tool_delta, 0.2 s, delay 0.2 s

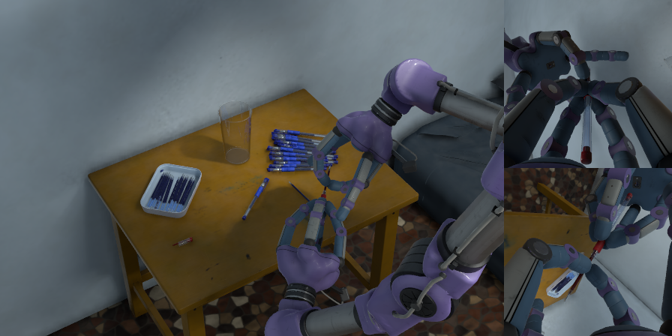R 119 1205 1246, -61 73 -32, -77 -63 3, 0, tips 0 -8 163, 119 0 176, 0 9 163, -119 0 176. L 106 1222 1198, 26 -30 92, 5 95 29, 4, tips 0 11 178, 11 0 179, 0 -12 178, -13 0 178. Camera 1420, -2 68 73, 100 3 0

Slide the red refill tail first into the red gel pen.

R501500501500500500501t500502498i499500500m500496497r501500500 L500500500500500500496t497479486i470500478m500528480r529500479
